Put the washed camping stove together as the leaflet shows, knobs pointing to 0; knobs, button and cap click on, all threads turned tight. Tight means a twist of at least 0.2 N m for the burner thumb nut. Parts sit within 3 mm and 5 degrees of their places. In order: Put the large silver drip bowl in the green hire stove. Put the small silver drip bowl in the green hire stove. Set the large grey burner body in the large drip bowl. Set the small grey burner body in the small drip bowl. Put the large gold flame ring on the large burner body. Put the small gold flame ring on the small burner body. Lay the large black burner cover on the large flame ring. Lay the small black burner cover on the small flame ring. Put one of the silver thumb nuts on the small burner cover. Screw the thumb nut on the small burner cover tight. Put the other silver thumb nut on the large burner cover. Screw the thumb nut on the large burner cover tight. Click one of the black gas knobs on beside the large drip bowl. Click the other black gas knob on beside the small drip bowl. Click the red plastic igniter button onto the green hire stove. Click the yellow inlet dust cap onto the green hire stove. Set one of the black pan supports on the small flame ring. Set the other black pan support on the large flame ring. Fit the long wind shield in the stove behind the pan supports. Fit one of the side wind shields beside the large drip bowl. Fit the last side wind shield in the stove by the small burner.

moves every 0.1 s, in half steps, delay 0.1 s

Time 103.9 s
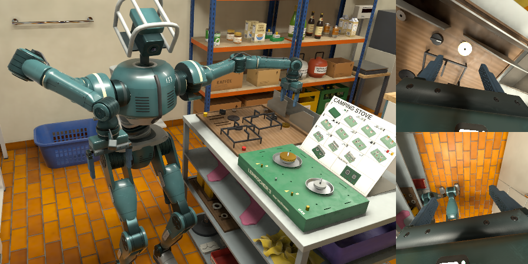C527 R437659485501600500417501444110e371582514 L630676691500600501559500420078e555621684

L500500500498500500500
hold
hold
L501518494
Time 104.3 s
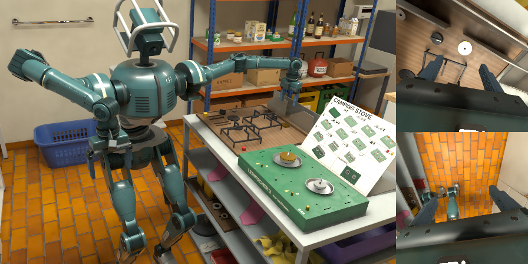C527 R437659485501600500417500444110e371582514 L630675691500600500559500420078e555621684

L502538489
L504558487500502500500
L504568487
L502572489
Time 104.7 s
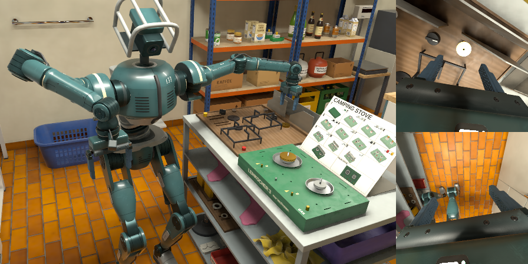C527 R437659485501600500417500444110e370582514 L631684689500600500559500419078e556623683

L499568496
L500556500
L500540500
L500520500
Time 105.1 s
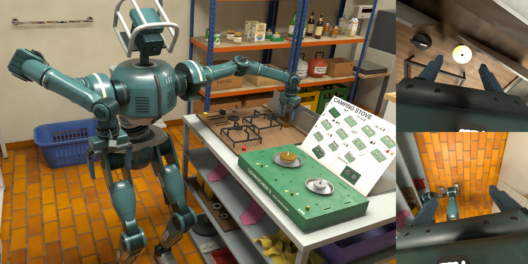C527 R437659486501600500417501444110e370582514 L631697688500600500559500419078e558625681

hold
hold
L500500500
L500504500500500500481
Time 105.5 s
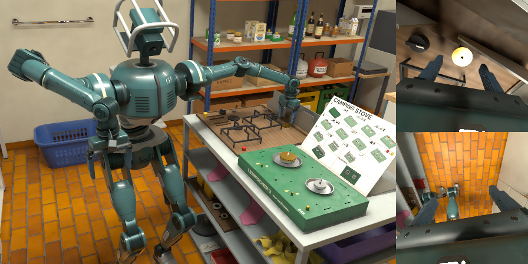C527 R437659485501600500417501444110e370582514 L631699688500600500559500419078e558625681

L500520502
L502536502
L502542502
L500536500
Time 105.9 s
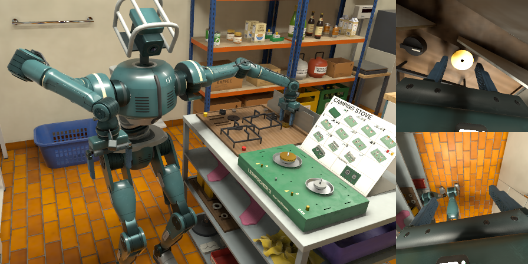C527 R437659486501600500417500444110e370582514 L631705688500600500559500419059e560627679

L500520500
L500506500
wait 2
L500500500500500500460
L500500500500500500460
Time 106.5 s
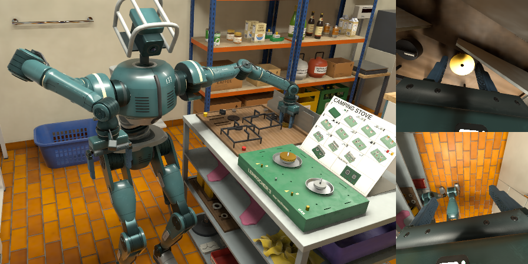C527 R437659486501600500417500444110e370582514 L631708688500600500559500419059e561627678

L500500500500500500460
L500500500500500500460
L500500500500500500490
L500500500500500500490
L500486500500500500490
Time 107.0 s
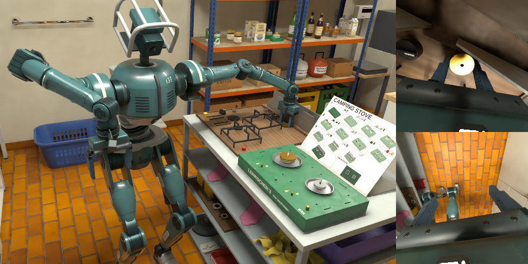C527 R437659485501600500417500444110e370582514 L631708688500600500559500419049e561627678

L500462500
L499434496
L496410491
L489400476500502500500
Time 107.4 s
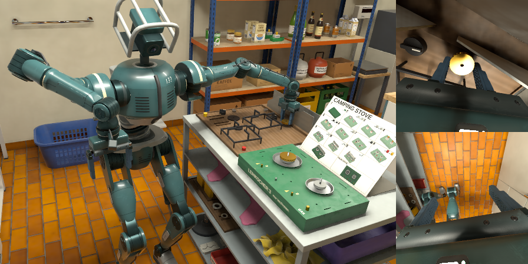C527 R437659486501600500417500444110e371582514 L631698688500600500559500419049e558624682

L479404457500504500500
L471424434500506500500
L463450415500506500500
L457472402500508502500
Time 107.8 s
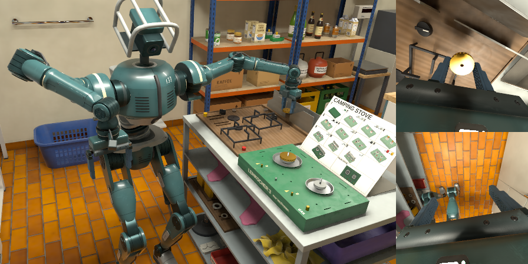C527 R437659486501600499417500444110e371582514 L627680677501600500556500417049e551619688

L454488397498508502500e488498511
L453498395498508502500e495506505
L454500397498508500500
L453500395498508500500
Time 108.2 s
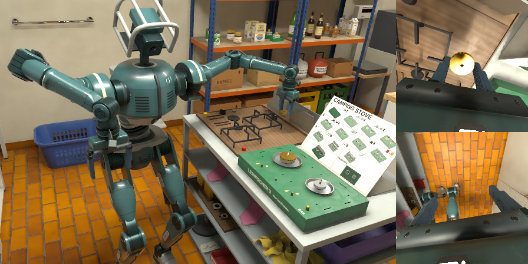C527 R437659486501600499417500444110e371582514 L617677657501600501552500414049e549618689

L453500395498508502500
L453500395498510502500
L456500397498510500500
L454500397500508500500
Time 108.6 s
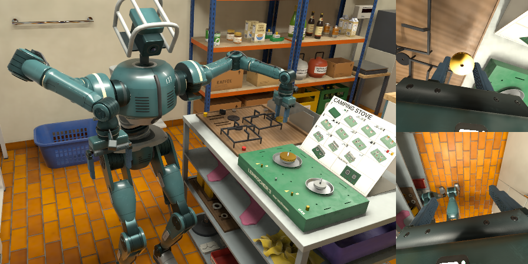C527 R437659485501600500417500444110e371582514 L608677635501600500546500411049e553620686

L454498397500508502500
L454498397500508500500
L454498397498508500500
L456500397498508500500
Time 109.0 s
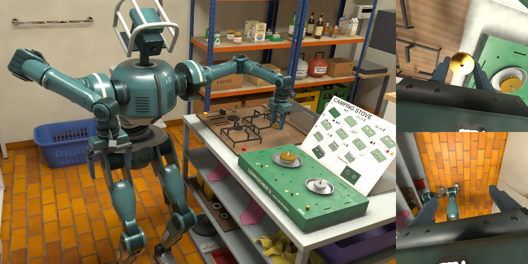C527 R437659485501600500417500444110e371582514 L598677613501600500541500409049e561624677

L456500397500508500500
L456498397500508500500
L454496397498508500500
L454498397498508500500
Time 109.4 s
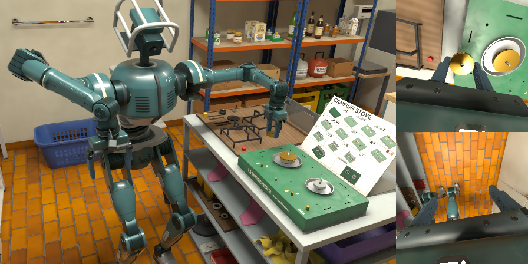C527 R437659485501600500417500444110e371582514 L589676592501600500536500407049e570631662

L456500399500510500500e532524410
L456500399500510500500e526520403
L456498397500508500500e519518400
L454498397500508500500e513516398
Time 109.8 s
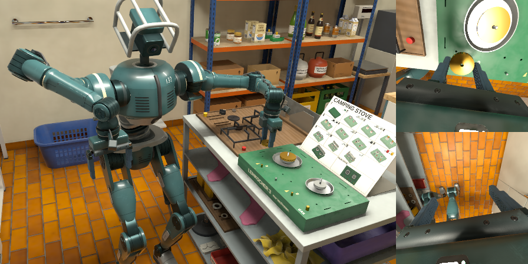C527 R437659486501600499417500444110e371582514 L579676571500600500529500404049e576635642

L454498397498508500500
L456498399498508500500
L456498399498508500500
L456498397500508500500
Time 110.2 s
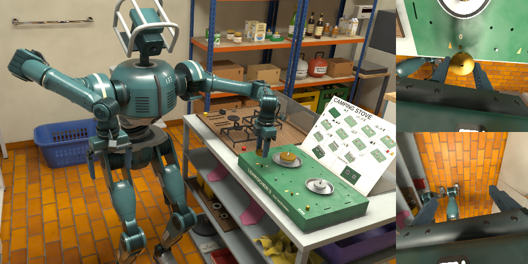C527 R437659486501600499417500444110e371582514 L569676549500600500524500403049e576638620

L454498397500508498500
L454498397498508498500
L456498399498508500500
L456498400498508500500e457482404
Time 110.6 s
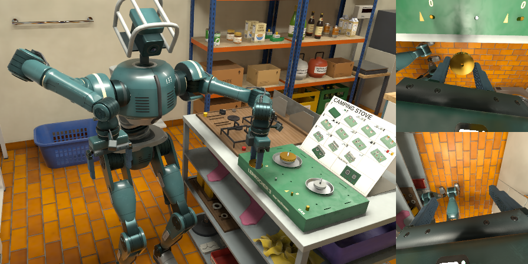C527 R437659485501600499417500444110e371582514 L560676528500600500518500402049e569638598

L457498404498508500500e452480409
L464498417498508498500
L474498438
L485500462
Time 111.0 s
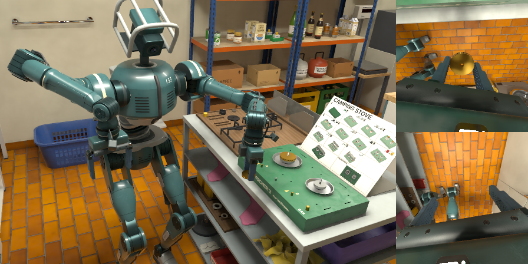C527 R437659485501600500417500444110e370582514 L551675509500600500513500401049e560635582

L495500483500502500500
hold
hold
hold
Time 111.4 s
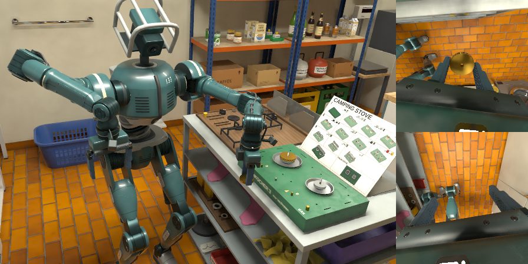C527 R437659485501600500417500444110e370582514 L550675506500600500512500401049e558634579

B502499503
B508496511
B517491523
B526486536
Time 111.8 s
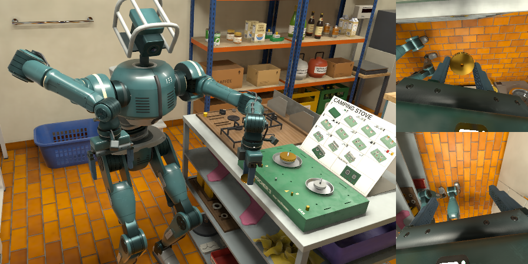C527 R441659482501600499419500442110e374582508 L553675506500600500515500401049e559634579

B534482548
B541479558
B547477566
B552475573
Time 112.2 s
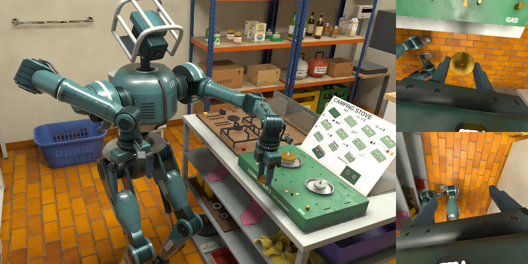C527 R464659465501600500429500429110e394582480 L571675506500600500530500405049e565634580

B555473577
B557472580
B557472581
B556473579
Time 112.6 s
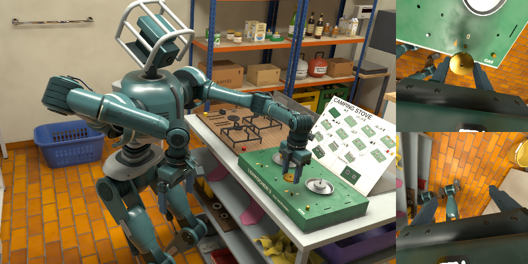C527 R501659447501600500447501415110e429582446 L596675512500600500551500414049e573634582

B553475575
B549477568
B543479561
B536481552
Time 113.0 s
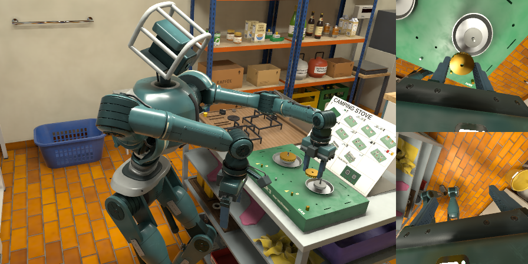C527 R537659439501600500465500406110e466582423 L617676522500600500568500426049e580634586

B529485541
B520489529
B511494516
hold
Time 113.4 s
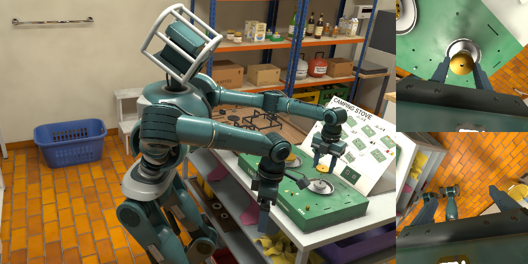C527 R554659438501600500474500403110e485582416 L626676527500600500574500433049e583634588

hold
hold
hold
hold
L498504488500504500500
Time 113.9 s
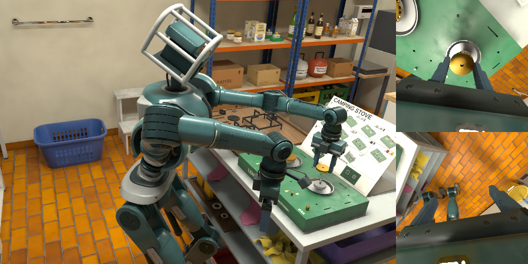C527 R553659438501600500474500403110e484582416 L625675528500600500574500433049e583634588

L493508477500508500500
L493516477500508502500
L497518484
L498514492500502500500
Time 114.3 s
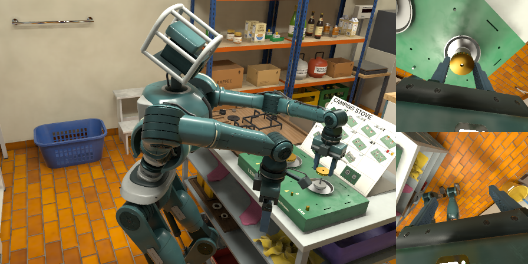C527 R553659438501600500474501403110e484582416 L624678524499600500571501430049e582635585

hold
hold
hold
L500504500
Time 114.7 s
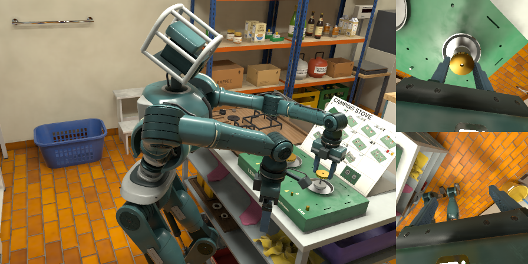C527 R553659438501600500474500403110e484582416 L624679523500600500571500429049e582636584

L500508500
L498512500
L498512502
L500512502498500500500
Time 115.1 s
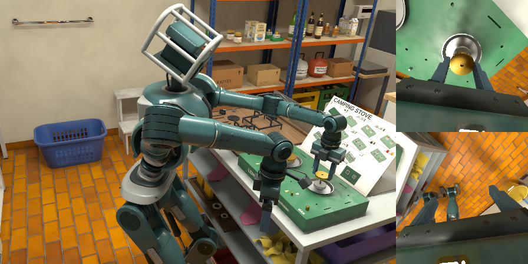C527 R553659438501600500474500403110e484582416 L624681523500600500571501429049e582637585

L500514500
L500520500
L500526500
L500528500
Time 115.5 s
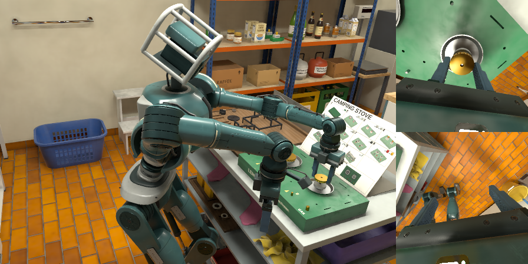C527 R553659438501600500474500403110e484582416 L624685523499600500571500429049e582639585

L500526500
L500516500
hold
hold
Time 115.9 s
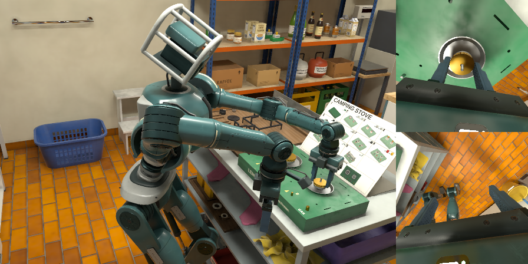C527 R553659438501600500474500403110e484582416 L624689523499600500571500429049e582641585

L500500500500500500532
hold
hold
hold
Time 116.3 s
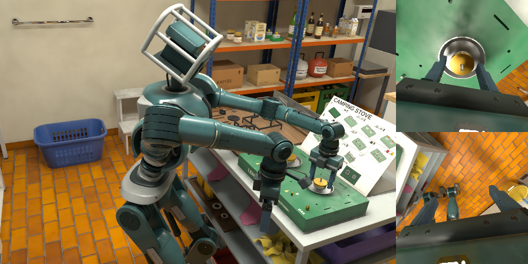C527 R553659438501600500474500403110e484582416 L624689523499600500571500429072e582641585

hold
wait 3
L500498500
L498478502
L497454507
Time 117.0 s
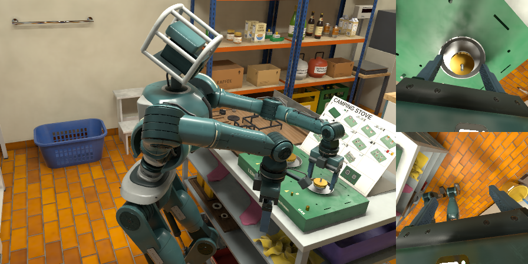C527 R553659438501600500474500403110e484582416 L624688523499600500571500429081e582640586

L488446533500502500500
L476456566500506500500e500482575
L469472594500506500500
L463490605500506502500
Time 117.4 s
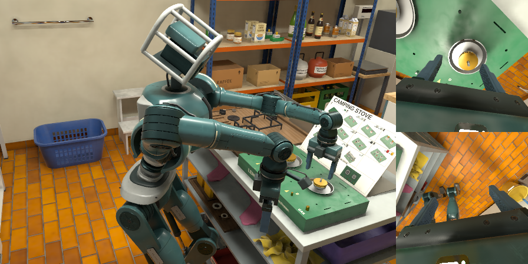C527 R553659438501600500474501403110e484582416 L621678533500600499569500427081e582637599

L460500610500506502500
L460502610502508502500
L460500610500508502500
L460500610500508502500
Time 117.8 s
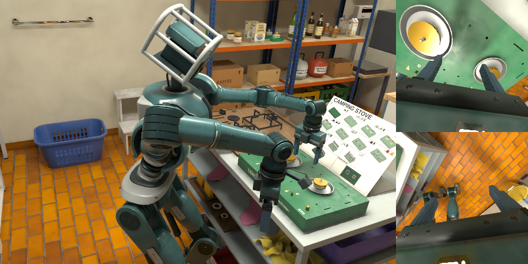C527 R553659438501600500474501403110e484582416 L613678555500600500565500424081e575639621

L460502610500506502500
L460502610500506502500
L460500610500508502500
L460500610500508500500
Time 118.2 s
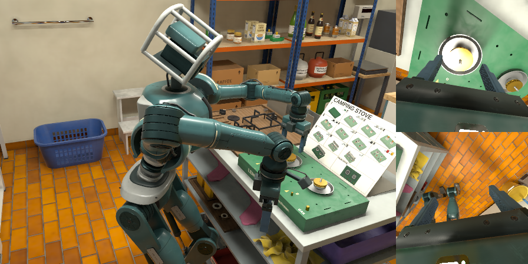C527 R553659438501600500474501403110e484582416 L605678578500600499562500421081e562638641

L462500609502508500500
L462500609502506502500
L462500607500506502500
L462500607500506500500
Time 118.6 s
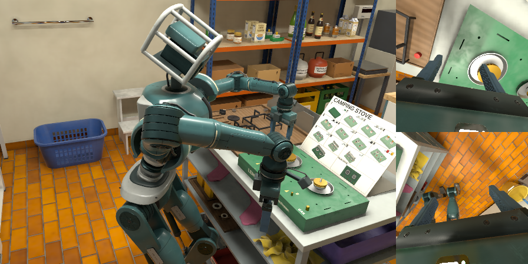C527 R553659438501600500474501403110e484582416 L597678600500600500557500418081e543633656

L462500607500508500500
L462500609500508502500
L462500609500506502500
L462500609500506500500e412468519
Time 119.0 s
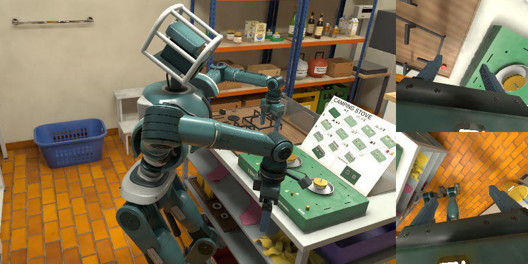C527 R553659438501600500474501403110e484582416 L589678623500600500553500415081e523625664

L462500609502506500500
L462498607500508500500
L462500607500508502500
L462500609500508500500
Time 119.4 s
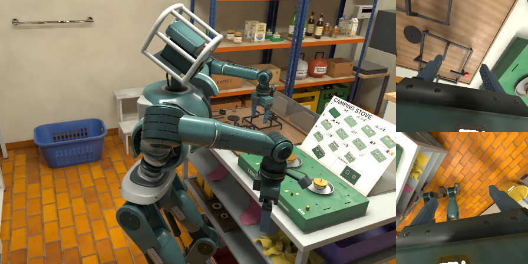C527 R553659438501600500474501403110e484582416 L581678646500600499548499412081e507619666

L462500609502506500500
L462500609502506500500
L462500607502506500500e465496497
L462500609500508500500
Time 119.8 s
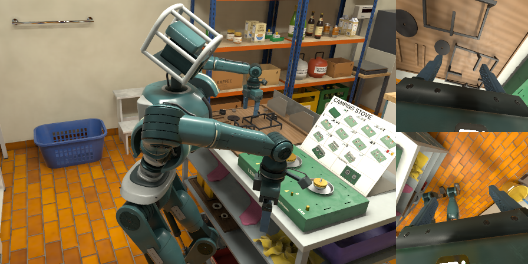C527 R553659438501600500474501403110e484582416 L573678668500600500544500410081e497616665

L462498609500508500500
L462500609502508500500
L463514603502506502500
L466532600502506502500
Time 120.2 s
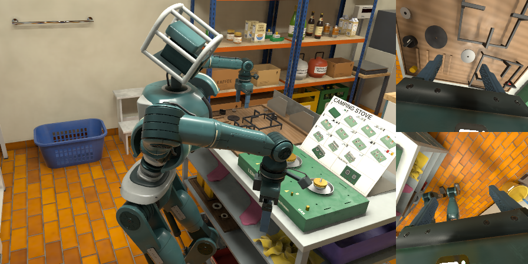C527 R553659438501600500474501403110e484582416 L565678691500600500539499408081e495616665

L473558581
L482582554502504500500
L491584528
L498568511
